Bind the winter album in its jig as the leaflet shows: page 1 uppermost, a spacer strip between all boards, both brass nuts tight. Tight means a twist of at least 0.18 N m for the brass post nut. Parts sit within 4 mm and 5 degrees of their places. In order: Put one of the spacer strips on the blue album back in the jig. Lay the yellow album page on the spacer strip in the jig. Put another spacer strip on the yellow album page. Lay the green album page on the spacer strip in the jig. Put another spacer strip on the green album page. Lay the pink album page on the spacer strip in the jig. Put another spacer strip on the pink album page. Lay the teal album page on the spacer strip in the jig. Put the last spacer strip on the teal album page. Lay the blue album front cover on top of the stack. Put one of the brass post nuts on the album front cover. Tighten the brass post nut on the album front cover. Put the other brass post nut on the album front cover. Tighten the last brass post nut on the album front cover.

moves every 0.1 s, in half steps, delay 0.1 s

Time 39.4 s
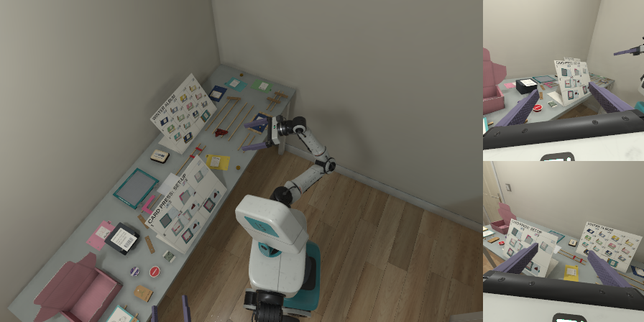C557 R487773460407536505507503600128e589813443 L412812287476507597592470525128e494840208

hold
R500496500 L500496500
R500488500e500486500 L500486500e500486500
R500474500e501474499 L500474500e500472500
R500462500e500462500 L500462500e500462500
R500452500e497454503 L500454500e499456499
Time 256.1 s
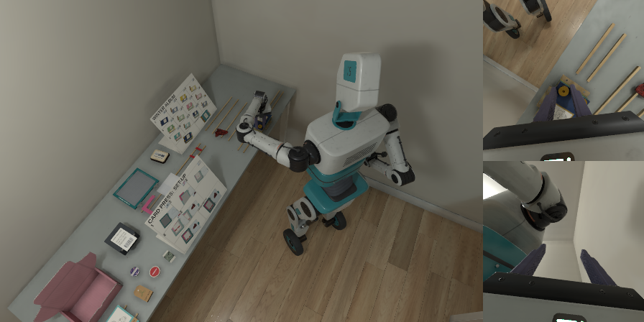C557 R644804497464411527540512591090e679813425 L509859543500600500405500469035e489779472

L500500500500390500500
L500500500500384500500
L500500500500382500500
L500500500500382500500
L500500500500382500500e500500500
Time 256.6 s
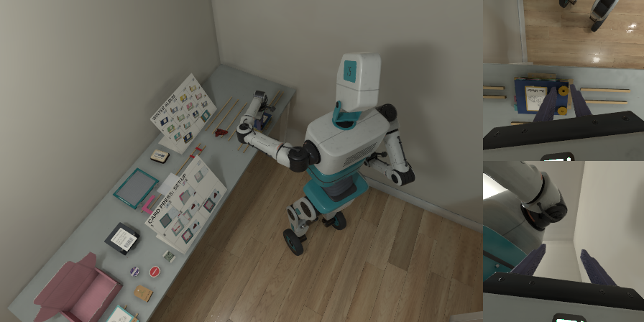C557 R644804497464411527540512591090e679813425 L509859543500600500478500402035e489781472

L500500500500382500500
L500500500500382500500
L500500500500382500500
L500500500500382500500
L500500500500382500500
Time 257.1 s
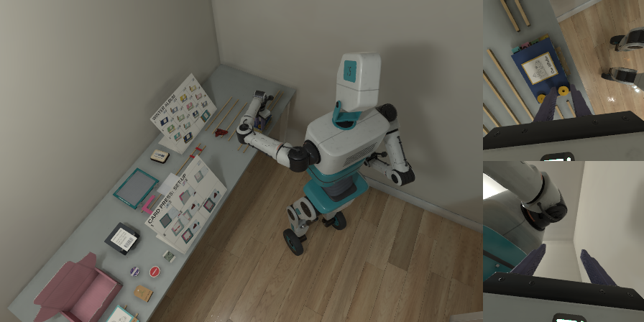C557 R644804497464411527540512591090e679813425 L509859543500600500578500438035e489782471

L500500500500382500500
L499500501500382500500
L500500500500382500500
L500500500500382500500
L500500500500384500500
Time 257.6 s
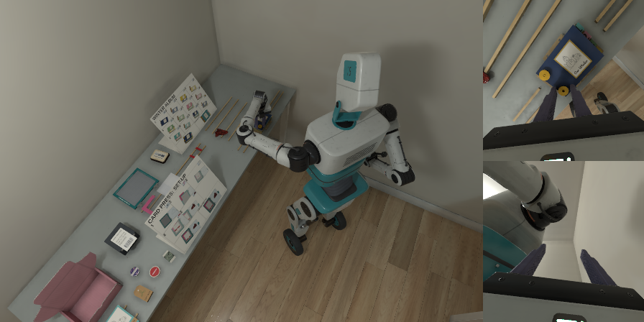C557 R644804497464411527540512591090e679813425 L509859543501600500585499552035e490784471

L500500500500384500500
L500500500500382500500
L500500500499382499500
L500502500499382499500
L500500500499382501500
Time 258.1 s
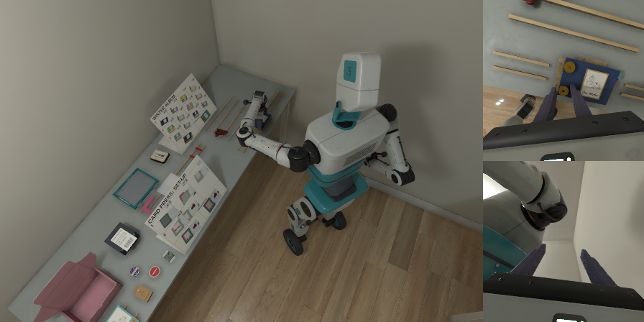C557 R644804497464411527540512591090e679813425 L509859543501600500502500600035e490786470

L500500500499384501500e501502501
L501500501500398500500
L500500500500418500465
L500500500499454499500
L501500499499484499500
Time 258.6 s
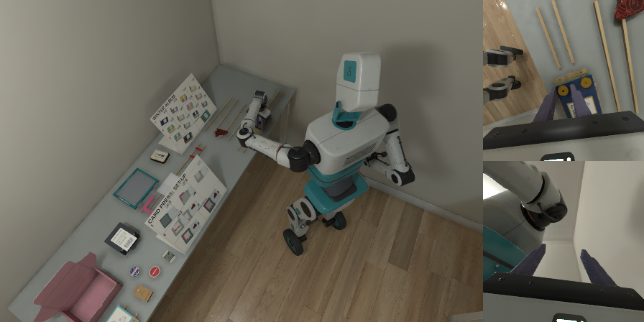C557 R644804497464411527540512591090e679813425 L509859543500600500422500563035e490788470

hold
hold
hold
L500500500500506500500
L500500500500534500500
L500502500501566501500
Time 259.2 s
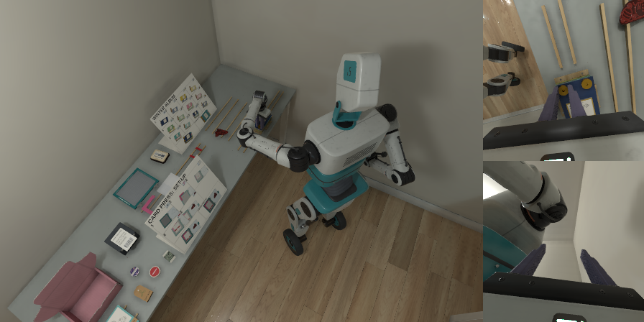C557 R644804497464411527540512591090e679813425 L509859543501600500423501564023e490788471

L500502500501594501500
L500502500500610500500
L500502500500616500500
L500502500503618500500
L499502501501618499500
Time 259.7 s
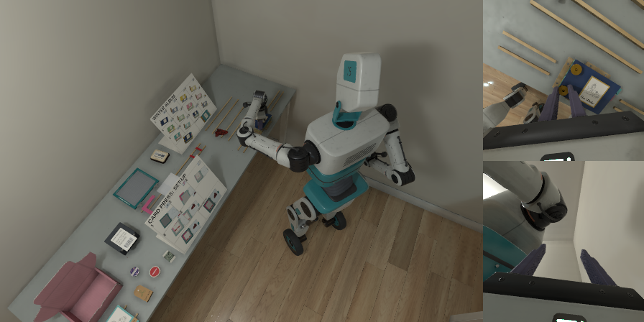C557 R644804497464411527540512591090e679813425 L509859543500600499497501600023e490786471

L499502501501618499500
L499502501503618500500
L499502501503618500500
L499502501503618500500
L500502503501618499500
